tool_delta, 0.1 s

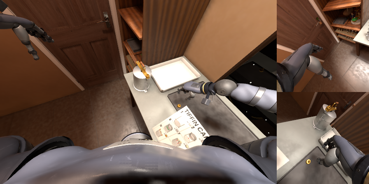R 291 531 285, 0 100 0, -69 -1 73, 27, tips 15 18 124, 15 77 125, 6 43 74, -10 40 66, -21 39 59. L -403 241 361, 0 100 0, 1 0 -100, 96, tips 15 12 123, 21 -106 124, 4 -106 125, -13 -107 122, -28 -104 102. Base. Camera 1484, 0 86 51, 100 0 0

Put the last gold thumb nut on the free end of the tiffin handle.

R497481548500500505501t500500500i500500500m500500500r500501499l500500500 L500499500 B500500500
